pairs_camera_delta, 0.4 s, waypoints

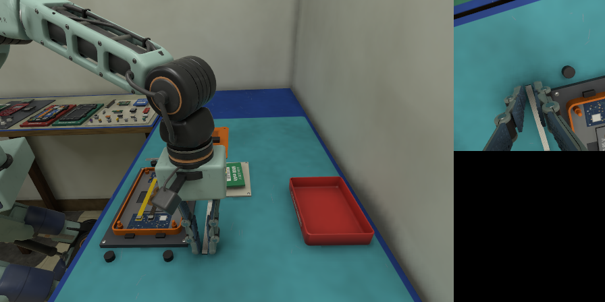R -42 162 460, 5 86 51, -100 3 5, 16. Base. Camera 400, -4 -86 -52

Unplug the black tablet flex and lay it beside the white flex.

position x=-43 y=-45 z=+5 rotation rx=-0.3 ry=+0.0 rz=+0.0 grip=-3
